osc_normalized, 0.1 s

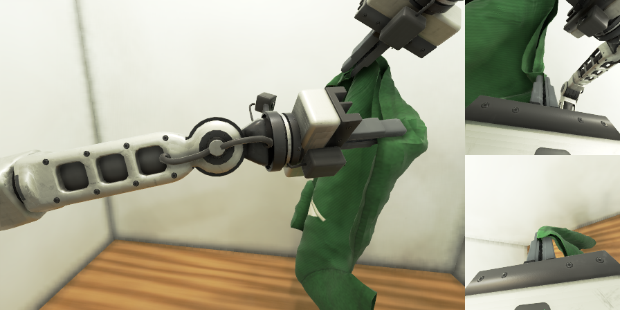R 519 -233 1370, 81 18 -55, -14 -86 -49, 3. L 381 -206 1276, 4 -100 7, -69 2 72, 3. Base. Head -3 14. Camera 133 -5 1312, 97 -5 -25, -5 -100 0

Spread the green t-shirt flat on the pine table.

[0.005, -0.029, -0.013, 0.079, 0.020, -0.072, 0.89, -0.022, -0.015, 0.010, 0.047, -0.026, -0.007, 1.00, 0.000, 0.000, 0.000, 0.000, 0.000]
